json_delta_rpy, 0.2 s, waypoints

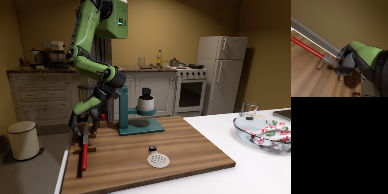R 371 -509 73, -3 1 -100, -67 -75 1, 31, tips 15 24 124, 24 70 125, 6 70 125, -10 40 66. Base. Camera 835 -871 383, -49 82 -29, 85 52 4

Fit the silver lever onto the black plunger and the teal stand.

{"arm": {"position": {"x": 0.1, "y": -0.1, "z": -11.2}, "rotation": {"roll": 0.5, "pitch": -0.2, "yaw": 0.0}, "grip": 0.21, "thumb": {"thumb_x": 1.0, "thumb_y": 10.0, "thumb_z": -2.0}, "index": {"index_x": 0.0, "index_y": -4.0, "index_z": -1.0}, "middle": {"middle_x": 0.0, "middle_y": -4.0, "middle_z": -2.0}, "ring": {"ring_x": 0.0, "ring_y": 0.0, "ring_z": -2.0}}, "base": {"forward": -0.1, "left": 0.0, "turn_left": 0.0}}
